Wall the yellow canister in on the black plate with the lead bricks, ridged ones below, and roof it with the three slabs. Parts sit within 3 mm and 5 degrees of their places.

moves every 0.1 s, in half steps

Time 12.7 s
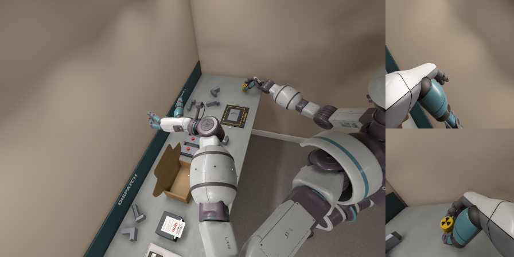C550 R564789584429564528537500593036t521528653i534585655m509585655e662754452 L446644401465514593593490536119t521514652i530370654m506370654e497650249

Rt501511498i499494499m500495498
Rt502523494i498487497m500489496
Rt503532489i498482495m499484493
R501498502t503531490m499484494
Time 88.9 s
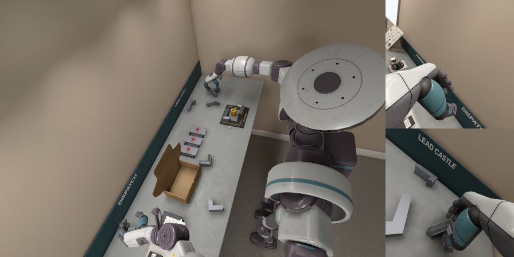C550 R496787587512599502405511529047t521524653i534592655m509592654e604708516 L399708307449555567580500560036t521470653i533414654m509414654e513666194

R500532500
R499516498
hold
hold
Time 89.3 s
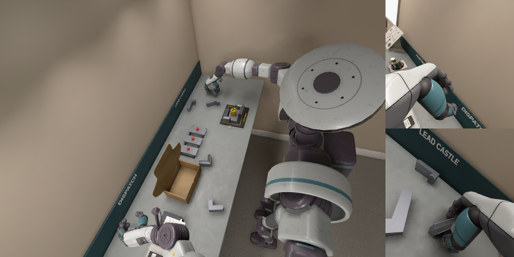C550 R496791587512599502405511529047t521524653i534592655m509592654e603710515 L399708307449555567580500560036t521470653i533414654m509414654e513666194

R501500502t500502500i500498500m500498500
Rt500505500i500495500m500495500
Ri500495500
Rt500504500i500495500m500495500
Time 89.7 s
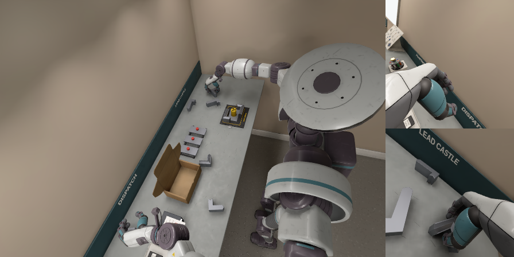C550 R496792587512599502405511529039t521528653i534588655m509588654e603710515 L399708307449555567580500560036t521470653i533414654m509414654e512666194

Rt500503500i500495500m500495500
Rt500503500i500495500m500495500
Rt500503500i500498500m500495500
Rt500503500i499500500m500495500
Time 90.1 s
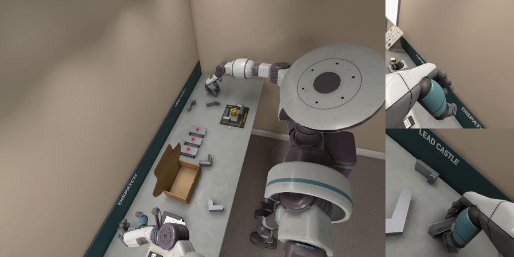C550 R496791587512599502405510529032t521531653i534584655m509582654e603710515 L399708307449555567580500560036t521470653i533414654m509414654e513666194

Rt500499500m500495500
Rt500499500i500498500m500499500
Rt501512497i500491498m499495497
Rt502523494i499487496m499490495
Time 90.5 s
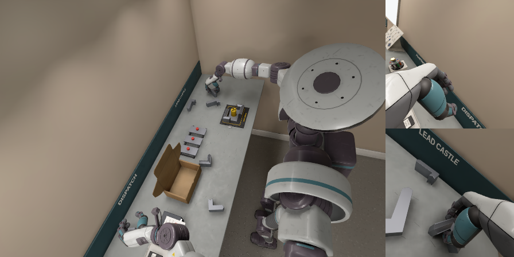C550 R496792587512599502405510529027t522533653i534582655m509579654e603710515 L399708307449555567580500560036t521470653i533414654m509414654e513666194

Rt502524493i498487496m499489495
R500498500t501524493i498487496m500489496
R500496500t501521494i498488497m500490496
R501494502t500520494i498489497
Rt501523493i498487497m499489496
R500492500t501526491i497485495m499487495
R500490500t501530490i497483495m499486494
R500488500
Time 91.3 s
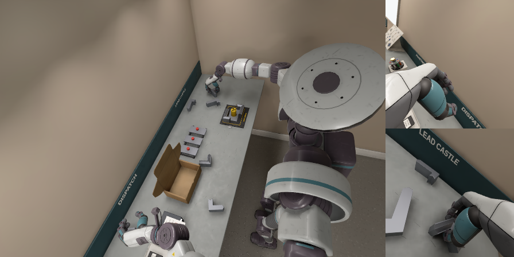C550 R496791587512599502405510529024t523535652i534581654m508578654e604710515 L399708307449555567580500560036t521470653i533414654m509414654e513666194

R501486502t501532489i497481495m500484494
R500484500t501531489i497481494
R499480498
hold
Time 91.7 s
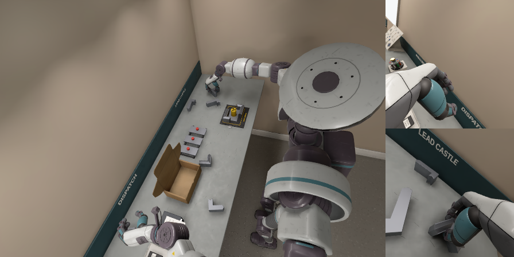C550 R496791587511599502405510529023t523536653i534581655m508578655e604709516 L399708308449555567580500560036t521470653i533414654m509414654e513666194

hold
hold
hold
R501476497
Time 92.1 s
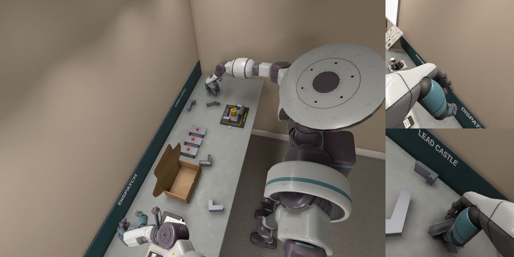C550 R496790587511599502405510529023t523536653i534581655m508578655e604709516 L399708307449555567580500560036t521470653i533414654m509414654e513666194

R501462497
R504446494
R507430486499504498500
R515432472499514498500
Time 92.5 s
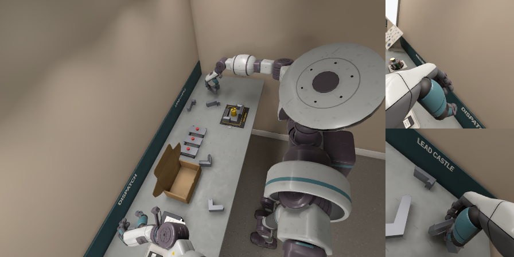C550 R496780586511599502405510531023t522536653i534581655m508578655e607705517 L399708308449555567580500560036t521470653i533414654m509414654e513666194

R522442459499522498500e558440509
R533462444499528498500e565436506
R535468436499532498500e562430505
R536470434498536501500
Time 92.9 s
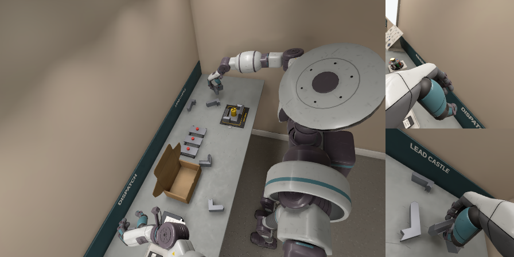C550 R503774575511599500414510550023t522536653i534581655m508578655e620692518 L399708307449555567580500560036t521470653i533414654m509414654e513666194

R537478431497538499500t503532488i497482494
R539482431497538499500
R537482431499538498500
R539486431497538499500
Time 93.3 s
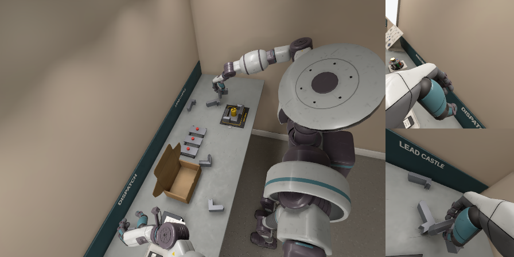C550 R511773560511599497431509571023t523536653i534581655m509578655e629678518 L399708307449555567580500560036t521470653i533414654m509414654e513666194

R537486431497538499500
R536484438497534499500
R533484442497532497500
R531484449497528497500
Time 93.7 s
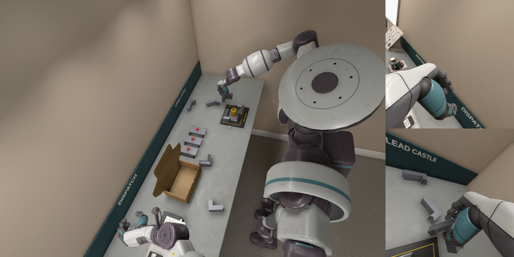C550 R519772548509599494450510586023t523536653i534581655m509578655e633669518 L399708307449555567580500560036t521470653i533414654m509414654e512666194

R527484455497522499500
R526482462497516499500
R522480470499512498500
R514482481
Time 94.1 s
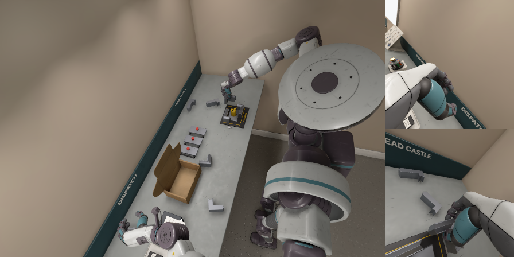C550 R524770541509599494460509591023t523535653i534581655m509577655e634663517 L399708307449555567580500560036t521470653i533414654m509414654e512666194

hold
hold
R500490500497500499500
Rt501532488
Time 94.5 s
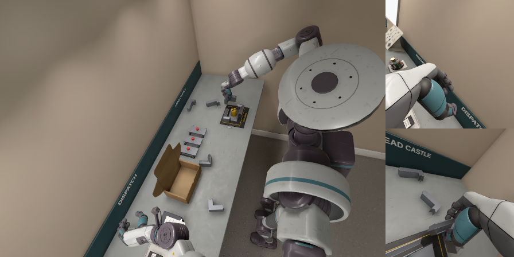C550 R524770541509599493460510591023t523535653i534581655m509577655e634662517 L399708307450555567580500560036t521470653i533414654m509414654e512666194

R499488498497500499500
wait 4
R501488497
hold
hold
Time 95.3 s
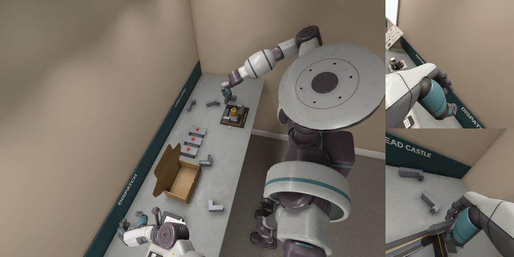C550 R524770540509599493460510591023t523535653i534581655m509578655e634662517 L399708307449555567580500560036t521470653i533414654m509414654e512666194

R501488497
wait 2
R501506497497500497500
R501522497496498495500
R503538497497498493500
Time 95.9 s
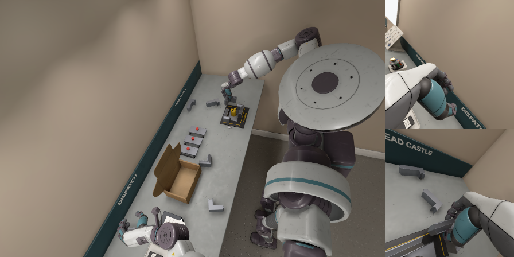C550 R524774540511599491460512591023t523535653i534581655m509577655e634665517 L399708307450555567580500560036t521470653i533414654m509414654e512666194

R502540499500498494500
R501540497
R501534497499500498500
R500524496
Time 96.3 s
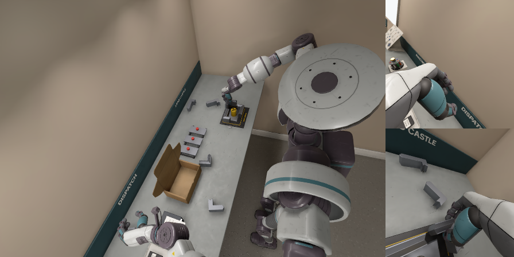C550 R525784540514599492459513590023t523536653i534581655m509578655e632673518 L399708308450555567580500560036t521470653i533414654m509414654e512666194

R500516494t500532488
R503506490
R506498483
R509494479
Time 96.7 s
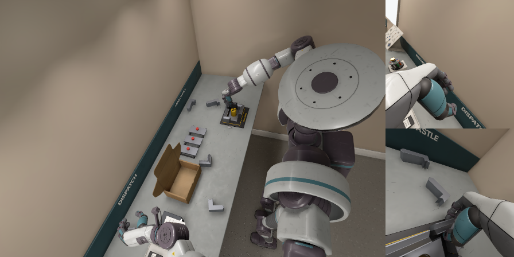C550 R525788538514599492459513590023t523536653i534581655m509578655e631676518 L399708307450555567580500560036t521470653i533414654m509414654e512666194

R507492480
R505490485
R504492488
R503494492
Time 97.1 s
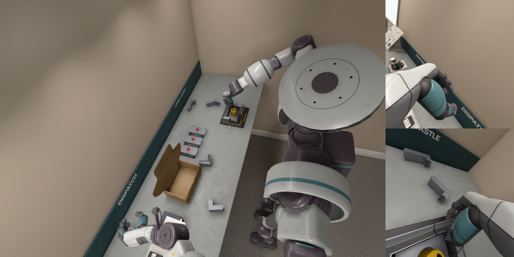C550 R527789536514599492459513590023t523536653i534581655m509578655e632675518 L399708307449555567580500560036t521470653i533414654m509414654e513666194

R503496492
R502498495
R502500495
hold
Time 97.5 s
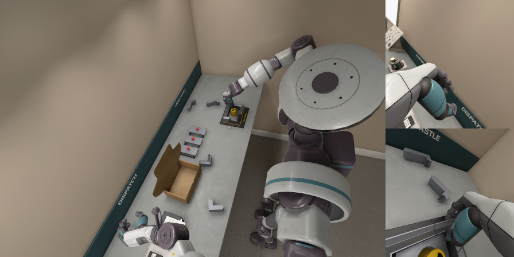C550 R527789535514599493459512591023t523536653i534581655m508578655e632675518 L399708307450555567580500560036t521470653i533414654m509414654e512666194

hold
R500490500497500499500
hold
hold
